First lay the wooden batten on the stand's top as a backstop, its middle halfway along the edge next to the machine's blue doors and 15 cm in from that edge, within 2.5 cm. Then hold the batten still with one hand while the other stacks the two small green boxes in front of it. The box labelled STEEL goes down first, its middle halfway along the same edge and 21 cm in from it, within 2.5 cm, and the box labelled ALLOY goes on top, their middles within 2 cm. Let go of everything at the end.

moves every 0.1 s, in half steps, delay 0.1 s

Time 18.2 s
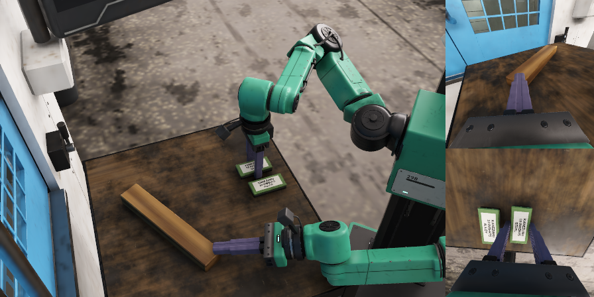C546 R513713437500600500468501595039e558663496 L488703375403523510510500600000e619687362

R503500500500500500490
R503498500500500500490
hold
hold
R500500500
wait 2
R502472501 L502506501
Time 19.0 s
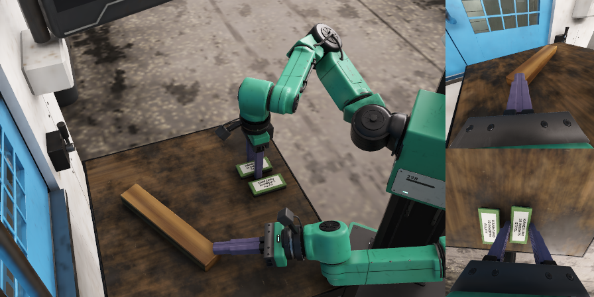C546 R513713437500600500468500595039e558663496 L488703375403523510510500600000e619687362

R497444498500504500500
R478436480500520500500
R454444459500540500500
R431468439500558500500
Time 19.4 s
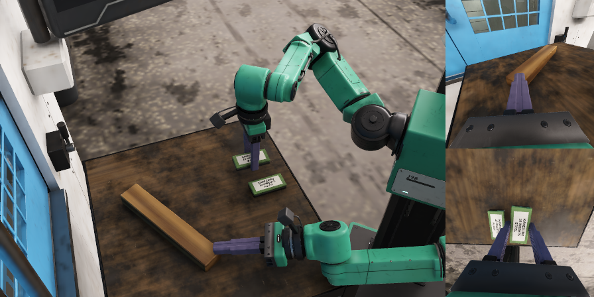C546 R510702434500600500478500598039e554661493 L489703376403523510510500600000e619687362

R418488426500568500500e424484425
R414498422499572502500e426494419
R415500423499572504500e430508417
R422500434499566504500e446504420
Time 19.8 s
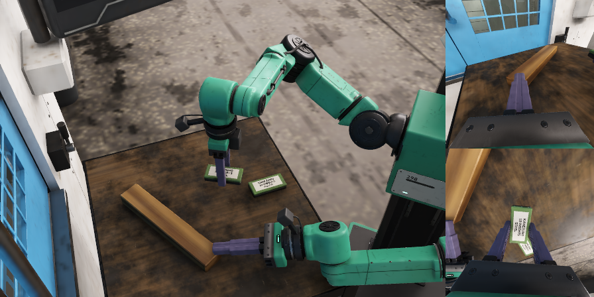C546 R492699419501600500528499596039e538658477 L488703375403523510510500600000e619687362

R430502443499560502500e475474419 L503504502
R443510450498550503500e491462427
R456526458498536503500e493480444
R474538475498522503500
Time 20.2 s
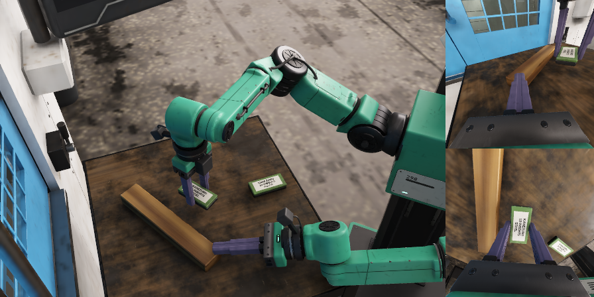C546 R479701407501600501564499577039e531654460 L488703375403523510510500599000e619687362

R489540489
R498530499
R502514501
L503506502
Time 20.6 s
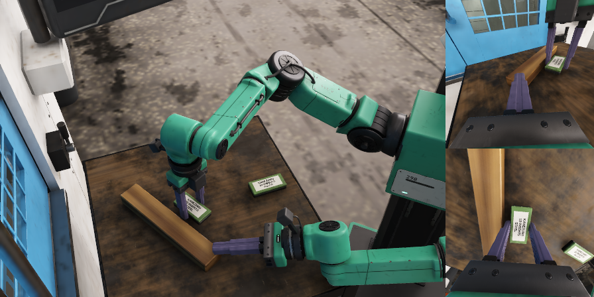C546 R476709404500600500569500573039e529655457 L488703375403523510510500599000e619687362

hold
hold
R502506501
R502516501 L502506501
R502518501
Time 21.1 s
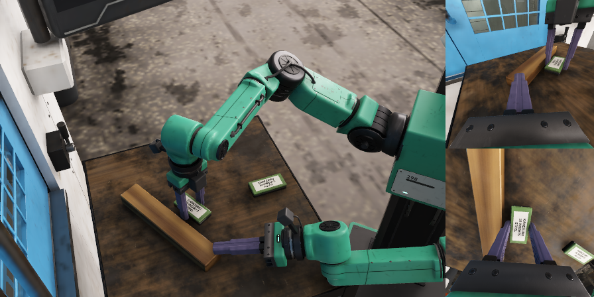C546 R476709404500600500569500573039e529656457 L488703376403523510510500599000e619687362

R501514498
R503508500
hold
R502500501
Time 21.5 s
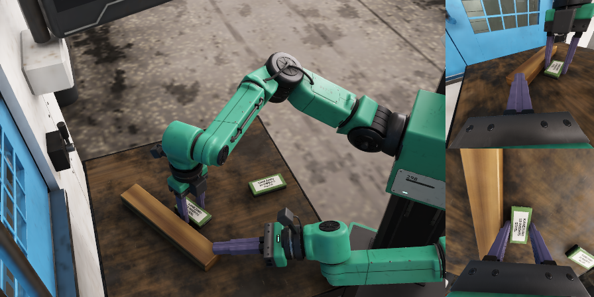C546 R476713404500600500569500573039e528657458 L488703375403523510510500599000e619687362

hold
R502500501500502500510
R502500501500502500508
R500500500500500500500
hold
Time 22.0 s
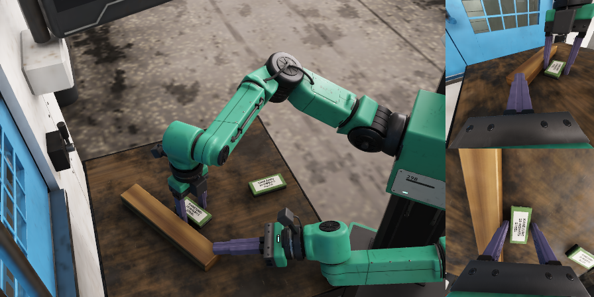C546 R476713404500600500569500572047e528657458 L488703375403523510510500600000e619687362

R503494500
R502474501
R506450502500498500500
R519434508500488500500
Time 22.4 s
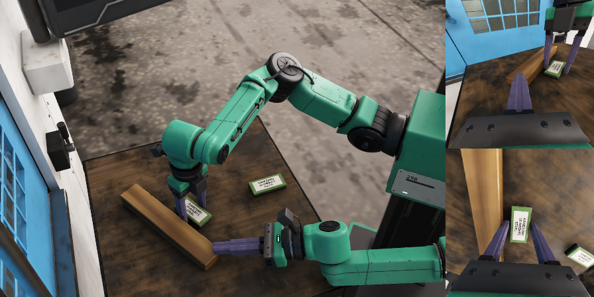C546 R476711404500600500569500572047e529656457 L488703375403523510510500599000e619687362

R540432516500472500500e517482524
R569456529500452500500e525492555 L503508502
R593484540500436500500e534504577
R602498545501428498500e535514578
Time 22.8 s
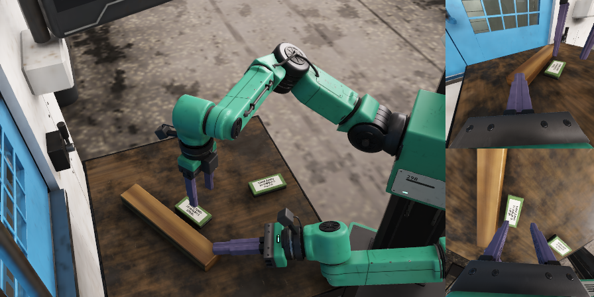C546 R484698408499600499553501585047e532653464 L488703375403522510510500599000e619687362

R602500545501428498500e537518572 L502506501
R596502540501434498500e540514562
R588502536502440497500e539512551
R577502532504448498500e533512539 L502508501
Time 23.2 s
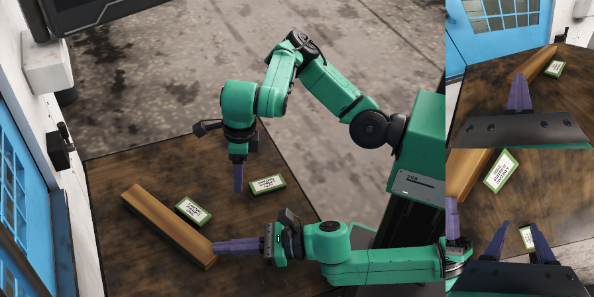C546 R505698417499600498504502600047e542656481 L488703375403523510510500599000e619687362

R564504525502456497500e528512532
R545514517502468497500
R525520510501482498500
R512514504500492497500
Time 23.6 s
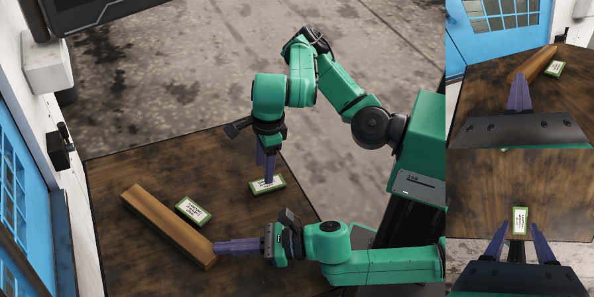C546 R519699422499600500472500596047e548659488 L489703375403522510510500599000e619688362

hold
hold
hold
hold
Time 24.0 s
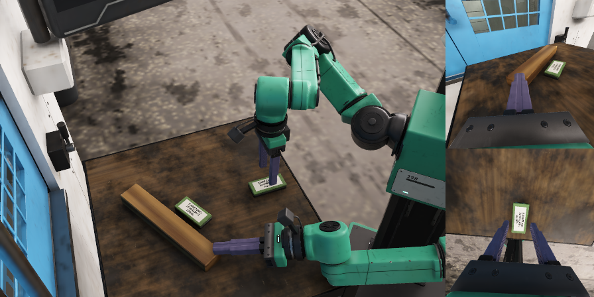C546 R520701423500600499468501595047e549659489 L488703375403522510510500600000e619688362

R502518501502500501517
R502536501
R502540501
R502536501
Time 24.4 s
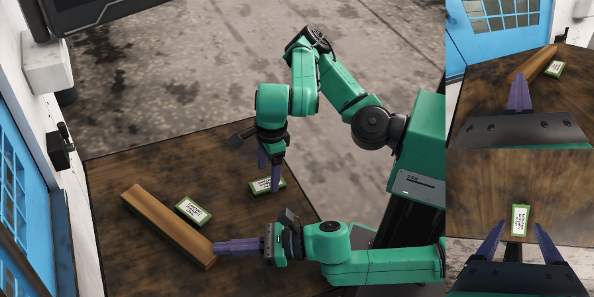C546 R520706423500600500468500595064e549660490 L488703375403522510510500600000e619688362

R503530500
R501522498500498500500
R502512501
L502506501
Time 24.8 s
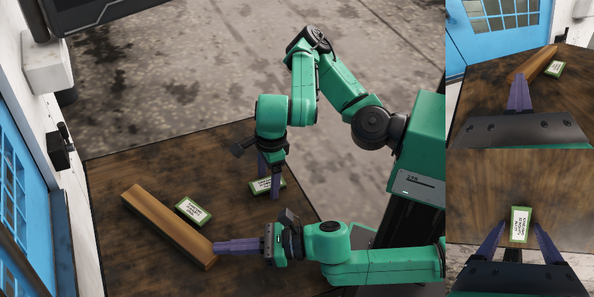C546 R521712423500600500468500595064e550660490 L488703375403522510510500600000e619688362

hold
hold
R500498500499500502460
R500498500499500502460
R503500500500500500460
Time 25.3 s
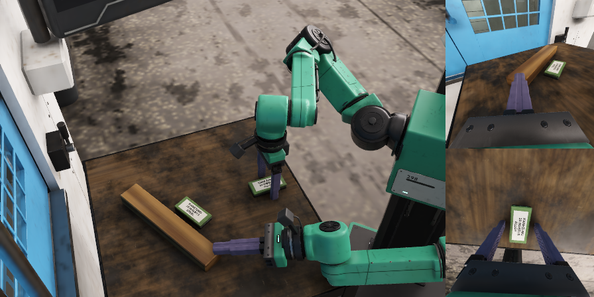C546 R521712423500600500467500595052e551660491 L488703375403523510510500600000e619687362

R503500500500500500490
R500500500500500500490
R500500500500500500490
hold
L500508503
hold
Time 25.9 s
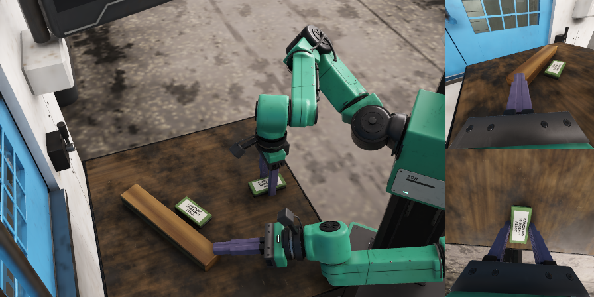C546 R521712423500600500468500595039e551660491 L488703375403523510510500600000e619687362

hold
hold
L503506502
R502496501
R502474501 L502506501
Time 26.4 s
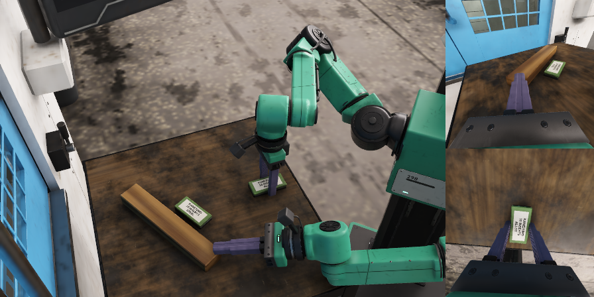C546 R521712423500600500468500595039e551660491 L489703376403522510510500599000e619687362

R497450498500504500500
R477438490500518500500
R452442480501534498500
R425464466498552499500e454482449
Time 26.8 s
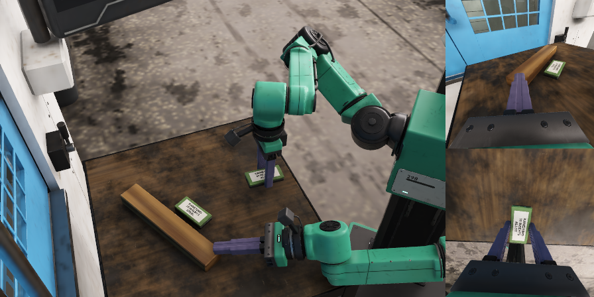C546 R517702422500600500476500597039e548660489 L489703376403523510510500600000e619687362

R405488459500566500500e450484441
R396498457499572502500e448492434
R398500458499572502500e453494430
R406500462500568503500e466486427
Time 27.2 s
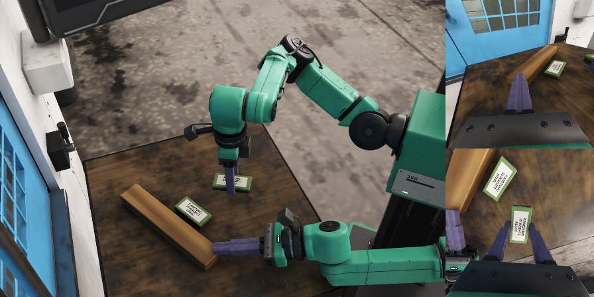C546 R497699413502600500525500597039e537657475 L488703375403523510510500600000e619687362

R414500463499562504500e477478426
R426504468499554504500
R440510473499542504500
R464522484499524504500 L502504501
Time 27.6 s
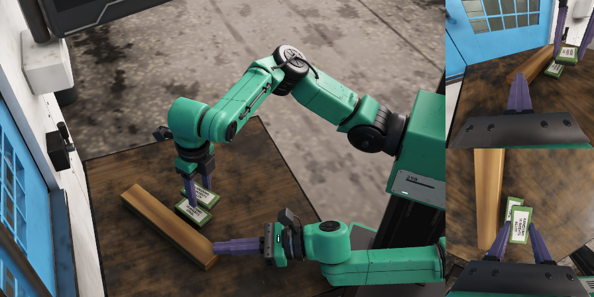C546 R479700406501600500563499577039e531653459 L488703375403522510510500600000e619687362

R487528495498510503500
R497518500
hold
hold
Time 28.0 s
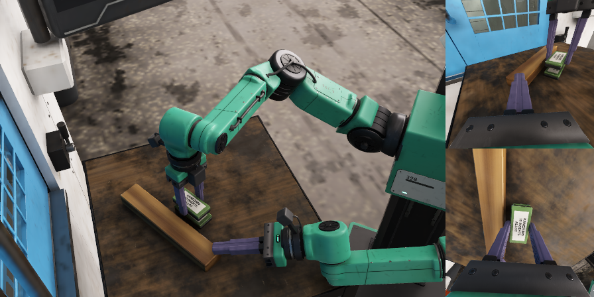C546 R476705404500600499569501572039e530654456 L488703376403523510510500599000e619687362

R503498500
L503506502
L503506502
R502504501
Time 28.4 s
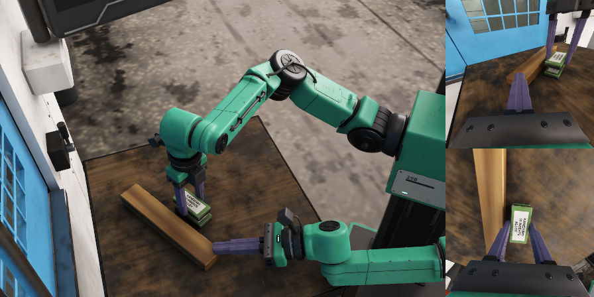C546 R476705404500600499569501572039e530654456 L488703376403523510510500599000e619687362

R502514501
R502518501
R501516498
R501510498
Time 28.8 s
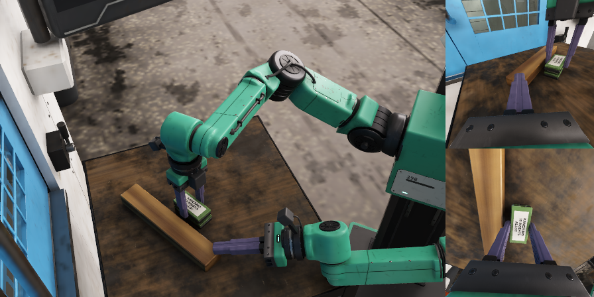C546 R476708404500600499569501572039e529655457 L488703376403523510510500599000e619687362

R502504501
R502502501500500500500
hold
hold
R502502501498500499510
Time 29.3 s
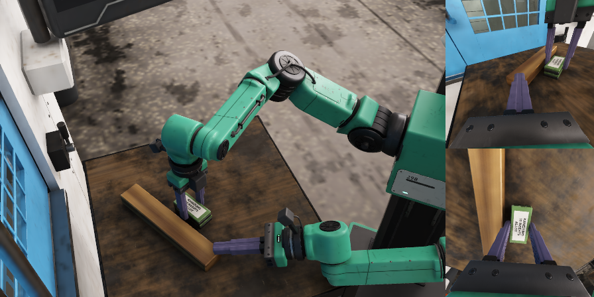C546 R476708404499600500569501572039e529655457 L489703375403523510510500599000e619687362

R502502501498500499508
hold
R503498500500500500500
R503486500
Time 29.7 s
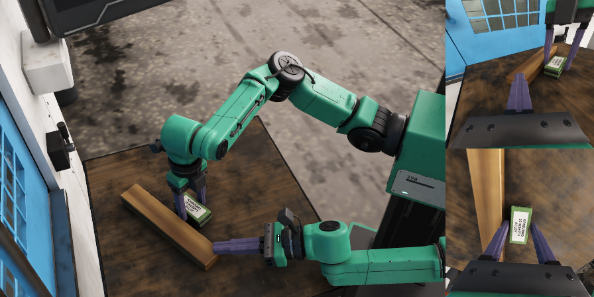C546 R476709404500600499569501572047e529656457 L488703376403523510510500599000e619687362

R502466501
R506446502
R512434504
R519436508
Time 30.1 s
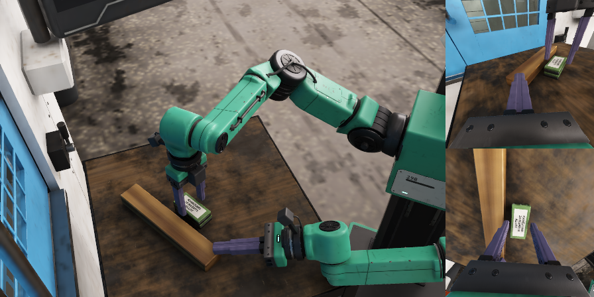C546 R476702404500600499569501572047e530653456 L488703376403523510510500599000e619687362

R527446511e515478504
R528456509
R524464509
R518478506
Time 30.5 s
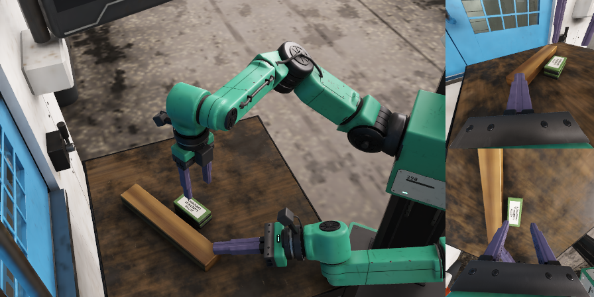C546 R481690406500600499569501572047e533649457 L488703376403523510510500599000e619687362

hold
hold
hold
hold
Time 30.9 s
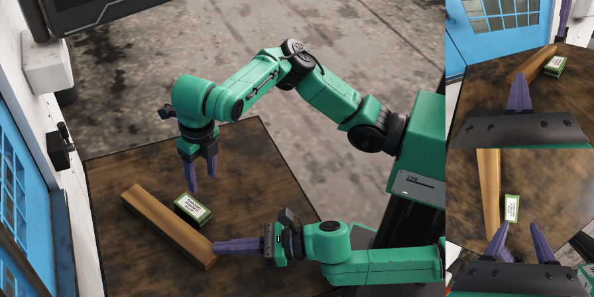C546 R483688407500600499569501572047e534648458 L488703375403523510510500599000e619687362

R502498501500500500528 L504492501500500497540
L510478500500500497540
L534456496500500500540
L558446494500500500540
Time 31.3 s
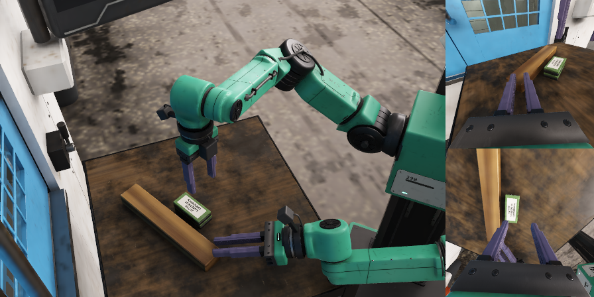C546 R483688407500600499569500572065e534648458 L489702375403524510510500599031e620684361

L572450493500500500535
L572460496
L561472497
L545480497
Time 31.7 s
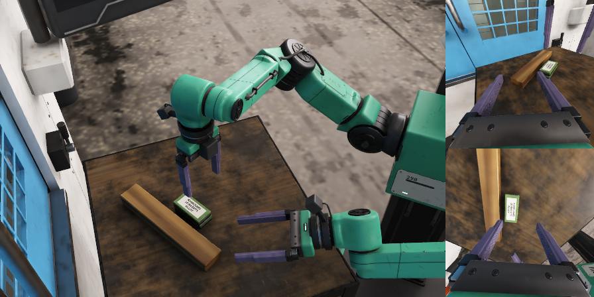C546 R483687407500600499569500572075e534648458 L502692374403523509509500600075e631669352

L524488499
L510494500
hold
hold
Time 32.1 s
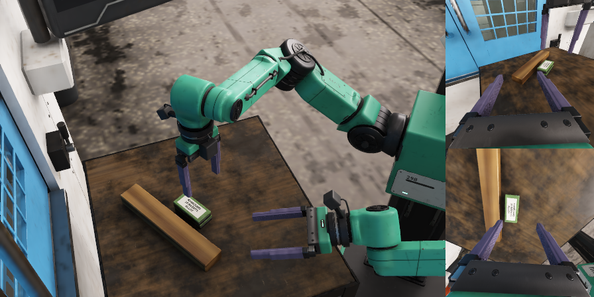C546 R483688407500600499569500572075e534648458 L508689374403523510510500600075e636665349

hold
hold
R504498501
R506498502
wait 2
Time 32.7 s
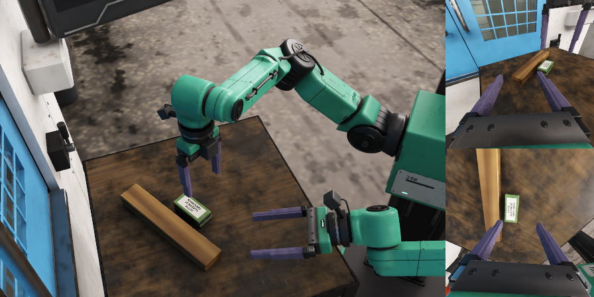C546 R483688407500600499569500572075e534648458 L508689373403524510510500600075e636665349

hold
hold
hold
hold
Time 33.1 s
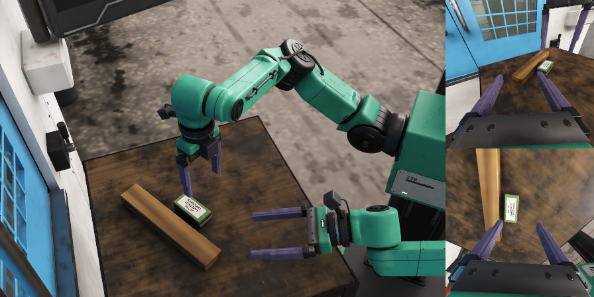C546 R483688407500600499569500572075e534648458 L508689373403524510510500600075e636665349

hold
hold
hold
hold
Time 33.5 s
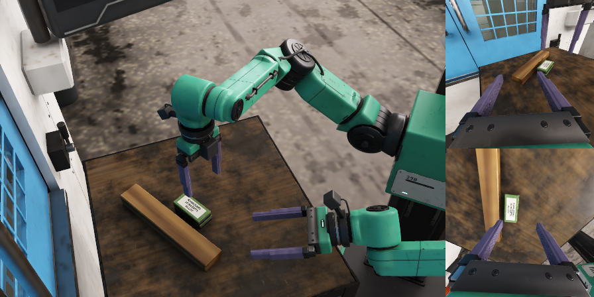C546 R483688407500600499569500572075e534648458 L508689374403524510510500600075e636665349

done
